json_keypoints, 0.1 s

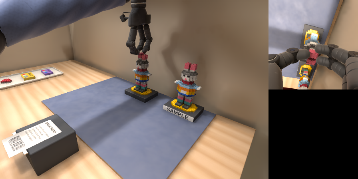R 935 -196 208, 5 -2 -100, 98 19 4, 12, tips 0 -19 159, 15 12 158, -15 18 160. Base. Camera 417 -638 356, 67 60 -43, 68 -74 2
{"arm": {"points": [929.7, -193.7, 327.5, 919.7, -199.5, 207.1, 950.6, -193.5, 208.3], "thumb": [0.0, -18.7, 159.2], "index": [15.2, 12.3, 158.1], "middle": [-15.2, 18.3, 160.5]}, "base": [0.0, 0.0, 0.000]}

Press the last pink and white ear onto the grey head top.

{"arm": {"points": [928.1, -193.8, 322.8, 924.5, -198.4, 202.5, 944.1, -194.6, 203.4], "thumb": [0.0, -14.3, 157.1], "index": [15.2, 12.2, 158.2], "middle": [-15.2, 11.0, 156.8]}}
